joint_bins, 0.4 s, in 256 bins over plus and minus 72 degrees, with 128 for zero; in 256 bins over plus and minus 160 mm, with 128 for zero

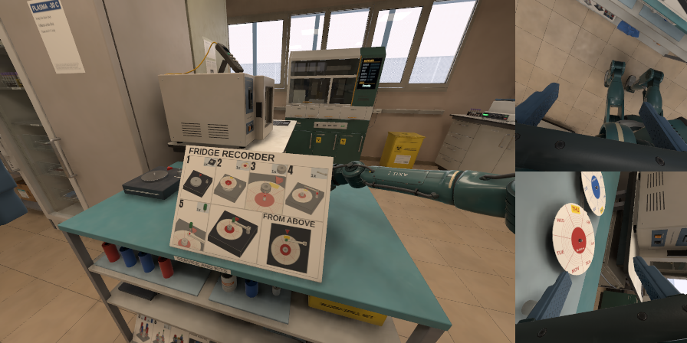R joints 102 36 -119 68 -21 10 31, 735 -178 122, 77 53 -37, 25 27 93, 85. L joints 170 62 -120 113 -41 115 -127, 260 290 315, 0 0 -100, 0 -100 0, 110. Torso joints 251. Base. Camera 122 -1 414, 91 -1 -41, -1 -100 0

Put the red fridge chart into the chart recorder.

122 129 134 128 130 125 127 197 128 128 128 128 128 128 128 255 128 128 128 128
